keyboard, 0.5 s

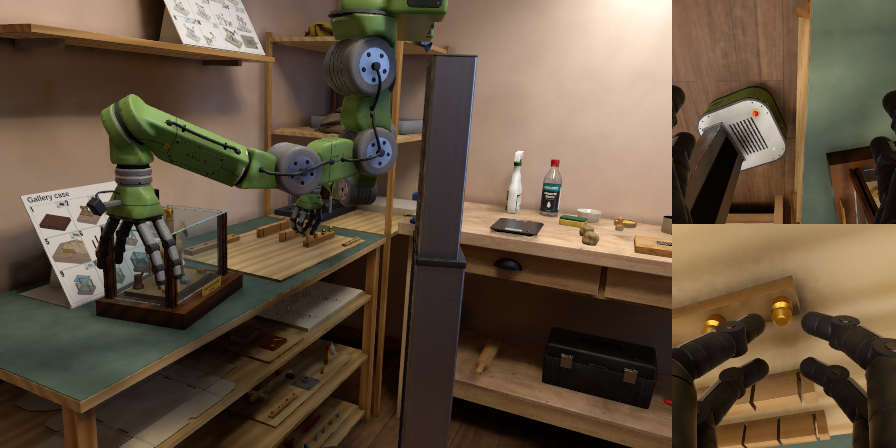R -93 471 1881, -15 98 14, -69 0 -72, 23, tips 18 -19 147, 18 20 146, -18 19 147, -18 -19 147. L -339 310 926, 0 100 0, -87 0 49, 126, tips 18 74 147, 18 -74 147, -18 -74 147, -18 74 147. Base. Camera 1356, 1 23 97, 100 -4 0

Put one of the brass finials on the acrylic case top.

R> f8 x4 thumb 0 4 0 index 0 -3 0 middle 0 -3 0 ring 0 3 0
